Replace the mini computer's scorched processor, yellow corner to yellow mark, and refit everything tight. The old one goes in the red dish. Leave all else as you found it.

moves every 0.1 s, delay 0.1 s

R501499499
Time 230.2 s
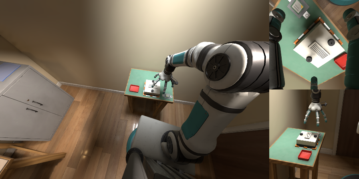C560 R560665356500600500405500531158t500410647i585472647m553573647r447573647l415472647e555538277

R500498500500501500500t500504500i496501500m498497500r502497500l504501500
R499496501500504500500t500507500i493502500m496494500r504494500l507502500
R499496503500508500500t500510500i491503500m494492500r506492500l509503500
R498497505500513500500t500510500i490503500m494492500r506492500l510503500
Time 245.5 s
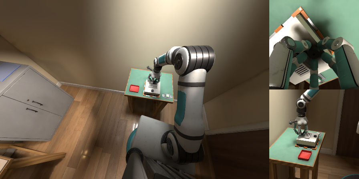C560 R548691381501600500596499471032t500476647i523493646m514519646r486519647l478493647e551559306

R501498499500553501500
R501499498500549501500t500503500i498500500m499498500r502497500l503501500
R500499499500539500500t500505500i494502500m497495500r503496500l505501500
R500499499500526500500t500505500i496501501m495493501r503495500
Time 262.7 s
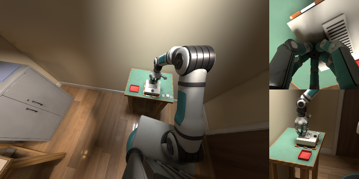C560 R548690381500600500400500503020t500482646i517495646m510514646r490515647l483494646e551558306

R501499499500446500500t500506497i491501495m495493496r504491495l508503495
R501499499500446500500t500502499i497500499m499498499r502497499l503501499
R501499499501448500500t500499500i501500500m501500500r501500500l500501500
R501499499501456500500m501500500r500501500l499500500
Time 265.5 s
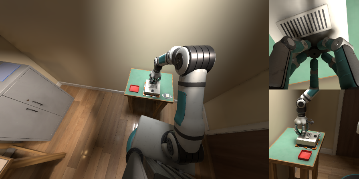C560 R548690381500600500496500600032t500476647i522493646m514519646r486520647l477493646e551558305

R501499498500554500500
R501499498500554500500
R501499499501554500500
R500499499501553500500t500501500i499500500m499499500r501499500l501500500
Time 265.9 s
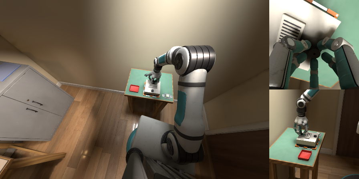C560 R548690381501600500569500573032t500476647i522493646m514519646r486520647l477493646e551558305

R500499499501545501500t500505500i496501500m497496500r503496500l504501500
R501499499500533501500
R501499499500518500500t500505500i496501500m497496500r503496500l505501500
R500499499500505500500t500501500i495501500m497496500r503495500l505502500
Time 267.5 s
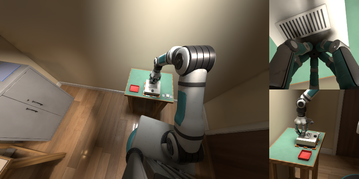C560 R548690381500600500478500597020t500482646i518495646m510514646r490514646l483494646e551558305

R501498499500446500500
R501499499500446500500
R501499499500445500500
R501498498500445500500
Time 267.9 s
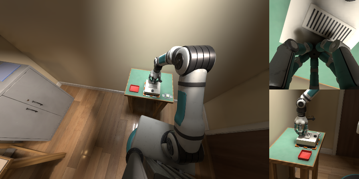C560 R548690381500600500420500560020t500482646i518495646m511514646r490514646l483494646e551558305

R501498499500446500500
R501499499500446499500
R501499499501445500500
R502499499500445500500
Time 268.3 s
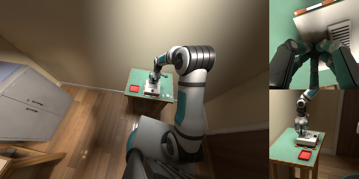C560 R548690381500600500401500485020t500482646i518495646m511514646r490514646l483495646e551558305

R502499499500446500500
R501499499500447500500
R501499499500456500500i488501494l510503495
R501499499500467500500
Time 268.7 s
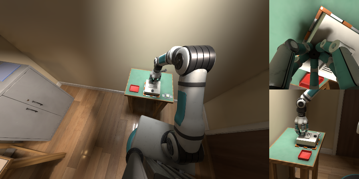C560 R548690381500600500450500413020t500482646i517495646m510514646r490515646l483495646e551558305

R501498499501481500500
R501497499
R501496499
R501496499
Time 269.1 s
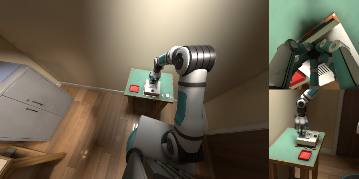C560 R548690381500600500480500402020t500482646i517495646m510514646r490515646l483494646e551558305

R501497499
hold
Rt500505498i491500496m496493497r505493496l506503497
Rt500506497
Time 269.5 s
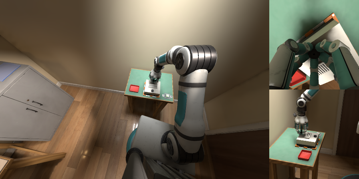C560 R548689381500600500479501402020t500482647i517495646m510514646r490514646l483494646e551558305

R500498499
R501495499m496493496
R501491500500501500500
R506493504500507500500
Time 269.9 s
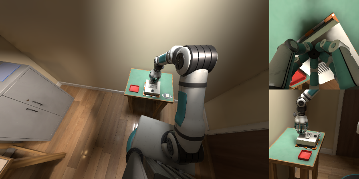C560 R548688381500600500479500402020t500481647i517494646m511514646r490515646l483495646e551557304

R512497511500515500500
R516503516500530500500
R518507518500543500500
R519509518500550500500l508502496
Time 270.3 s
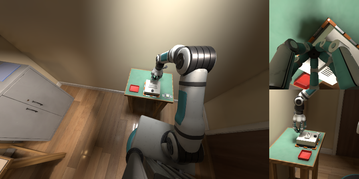C560 R553688387500600500449500414020t500481647i517494646m511514646r490515646l483495646e553560306

R518510518501553500500t500508496i489502494m494492495r505491495l509502495
R518510518501554500500i488502494m493491494r506490494l510503495
R519510518501554500500t500509495i488502493
R519510519501554500500r507491494
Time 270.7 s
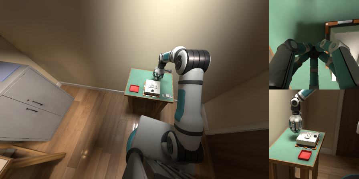C560 R561692395500600500403500474020t500481647i517494646m510514646r490514646l483494646e556567312

R519510519501554500500
R518510518500554500500l510504494
R518510518500554500500
R518511518501552500500
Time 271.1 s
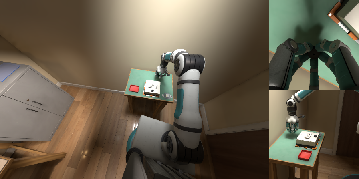C560 R567697402500600500409500542020t500481646i517495646m510514646r490514646l483494646e560576318

R517512517501548500500
R514513513501534500500
R511512510501520500500
R506507505501509500500t500507496i490501495m495492495r505492495l508503496
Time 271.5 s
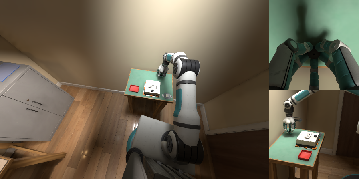C560 R575703410501600500457500590020t500481646i517494646m510514646r490514646l483494646e563587322

R502502501t500506497i491501496m496494496r504494496l506502497
hold
hold
hold
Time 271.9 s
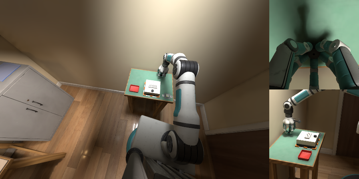C560 R576704411501600501462500592020t500481646i517494646m510514646r490514646l483494646e564590323

hold
R500500498
R500502498
R500503499499500501500
R500504499
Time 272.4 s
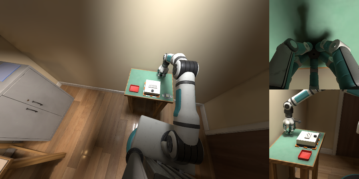C560 R575705411501600501462500592020t500481646i517494646m510514646r490514646l483494646e564590323

R501504499
R501503498
R501501499
R500500499
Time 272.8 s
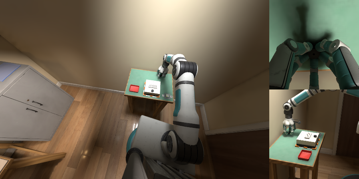C560 R576707411500600500462500592020t500481646i517494646m510514646r490514646l483494646e564592324

hold
hold
Rt500505498i492500497m497495498r504495498l506502498
Rt500502499i497500499m499498499r501498499l502501499
Rt500499500i501500500m500501500r500501500l499500500
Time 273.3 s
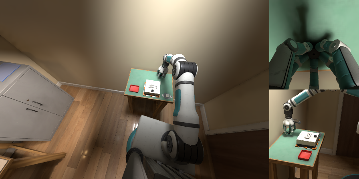C560 R575707411500600500462500592020t500481646i517494646m510514646r490514646l483494646e564592324

hold
Rt500499500m501501500r500501500
Rt500499500i501499500r499501500l499500500
Rt500497500i503499500m502502500r498502500l497499500
Rt500494500i507497500m504505500r496505500l494498500
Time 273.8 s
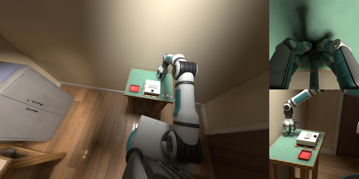C560 R575707411500600500462500592024t500479647i519494646m511515646r489516647l481493646e564592324

Rt500495500i506498500
Rm503504500r497504500
hold
hold
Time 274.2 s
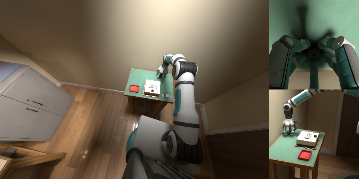C560 R575707411500600500462500592035t500474647i525492646m515520646r485520646l476492646e564592324

hold
R501491499
R500482498500501500500t500502500i499500500m499500500r501499500l501501500
R497474493500506500500t500502499i497501499m498498499r502498499l503501499
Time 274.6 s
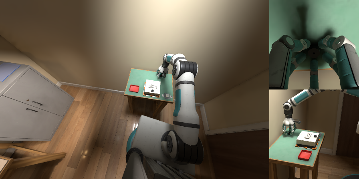C560 R575705411500600500462500592037t500474647i525492646m515521646r484521646l475492646e564592324

R494472487500514500500t500509496i488504495m493491495r507490495l512504495
R490474479500529500500t500501500i498501500m499499500r501499500l501500500
R486479473500543500500t500504499i495502498m497496498r503495498l505502498
R484484470500549500500t500496502i504499503m503504503r497504503l495499503
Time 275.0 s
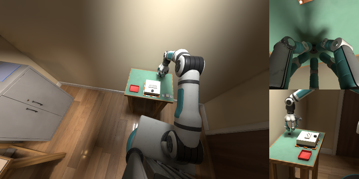C560 R572695405500600500492500600025t500479645i519494644m512516644r488516644l481494644e563580319

R484487470500550500500t500498501r498503502
R484489470500551500500
R484490470500551500500m501501501
R485490470500551501500
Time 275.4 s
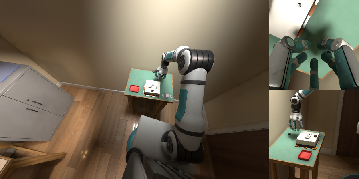C560 R565690393501600500561499579031t500476646i522493647m514519646r486519647l478493647e559567312

R485490470500551501500
R484490470500551500500
R484491469499551500500
R484491469500551501500
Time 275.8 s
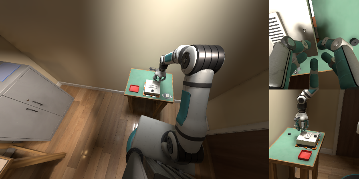C560 R558686380501600501599499516032t500476646i522493647m514519647r486519647l477493647e556557304

R484491470500551501500
R484490470500550500500
R484490470500549500500
R485491470500548500500
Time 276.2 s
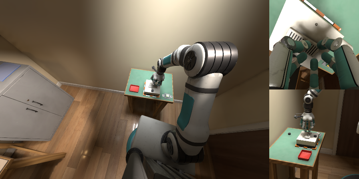C560 R551682368501600501584500445032t500476646i522493647m514519647r486519647l477493647e553549295

R484491469500546501500
R484493470500538501500
R487498475499524500500
R492502483499511500500
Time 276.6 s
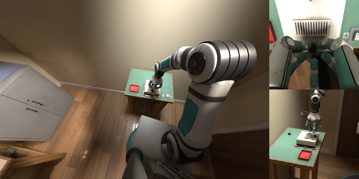C560 R544679355500600501538501407032t500476646i522493647m514519647r486519647l477493647e550543286

R497502492
hold
hold
R500506499
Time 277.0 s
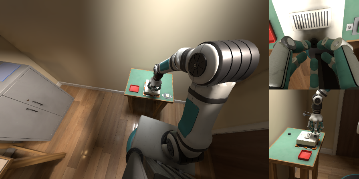C560 R543680352500600500533500406032t500476646i522493647m514519647r486519647l477493647e549542285

R500513499
R501518499
R501519500
R501516499
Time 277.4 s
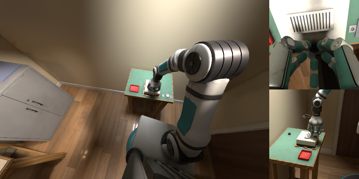C560 R543686353500600500533500406032t500476646i522493647m514519647r486519647l477493647e549544288

R500511499t500501500i498500500m499498500r501499500l502500500
R500505498t500504500i495501500m497496500r503496500l505501500
Rm497496500
R501499499t500504501i495502500m497496500r503496500l506502500
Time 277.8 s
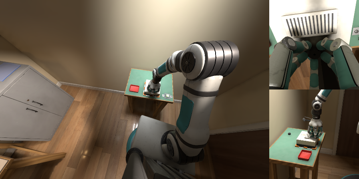C560 R543691353500600500533500406027t500478646i520493647m513517647r487518647l480493647e549546292

Rt500504501i495502500m497495500r503496500l506502500
Rt500505500i499500499m500499499r500499499
Rt500503498i495502497m497495497r503496497l505502497
R501500499500499500500t500507495i488504493m492490493r508490493l512504492
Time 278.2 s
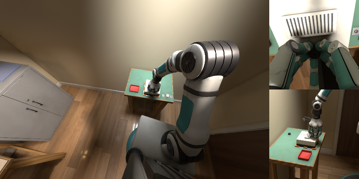C560 R543691353500600500533500406023t500482648i518494648m512516648r488516647l483495648e549546292

R501500499500489500500t500511493i481506489m488484489r511485490l518505488
R501499499500476500500r511485490
R501498499500462500500t500511494l518506489
R500498499500452500500
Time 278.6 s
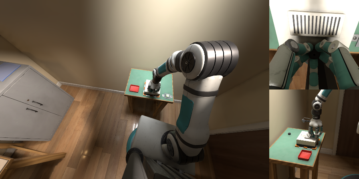C560 R543691353500600500554500416020t500483646i516495646m510515646r489514646l484494647e549546292

R500499499500448500500r512487490
R501499499500447501500
R501498499500446501500
R501498499500446500500
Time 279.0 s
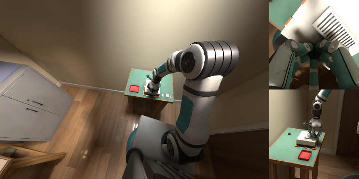C560 R543691353500600500597500477020t500483646i516495646m510514646r489514646l484494647e549546292

R501499499501446500500
R501499500500447500500
R501498500500447500500
R501499500500446500500
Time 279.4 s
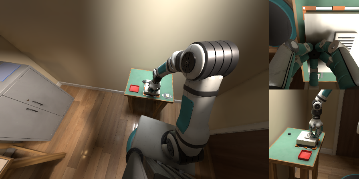C560 R543691353500600500585500553020t500483646i516495646m510514646r489514646l484494647e549546292

R501499500500446500500i483505490r512488491l517507489
R500498500500446500500
R500499500500446500500
R500499500500447500500
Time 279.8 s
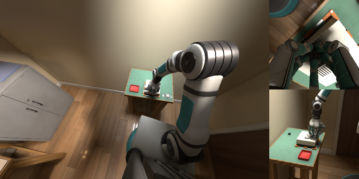C560 R543691353500600500522500598020t500483646i516494646m511514646r489514646l483495647e549546292

R500499500500447500500
R500499500500446500500
R500499500500446500500
R500499500500446500500
